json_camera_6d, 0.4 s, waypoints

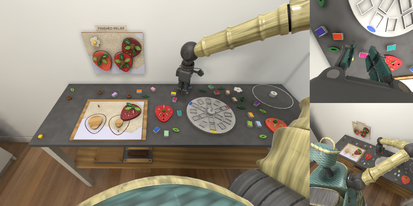R 158 -71 809, -1 70 72, -43 65 -63, 37. Base. Head -22 46. Camera 611, 0 -69 -72
{"arm": {"position": [0.158, -0.071, 0.809], "rotation": [0.904, 0.310, -0.295, -0.427, 0.646, -0.632], "gripper": 0.037}, "base": [0.000, 0.000, 0.000], "head": [-0.383, 0.802]}

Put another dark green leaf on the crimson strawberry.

{"arm": {"position": [0.309, -0.112, 0.865], "rotation": [0.920, 0.283, -0.273, -0.393, 0.661, -0.640], "gripper": 0.037}, "base": [0.000, 0.000, 0.000], "head": [-0.381, 0.802]}
